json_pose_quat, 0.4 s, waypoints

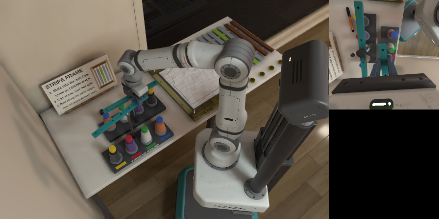R 427 -108 1085, 0 0 -100, -77 64 0, 19. Base. Camera 213 562 1998, 9 -57 -82, -99 -10 -4
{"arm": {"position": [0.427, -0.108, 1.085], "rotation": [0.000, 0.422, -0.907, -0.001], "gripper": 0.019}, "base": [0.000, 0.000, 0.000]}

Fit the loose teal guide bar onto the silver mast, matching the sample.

{"arm": {"position": [0.390, -0.119, 1.073], "rotation": [0.002, 0.354, -0.935, -0.003], "gripper": 0.000}}
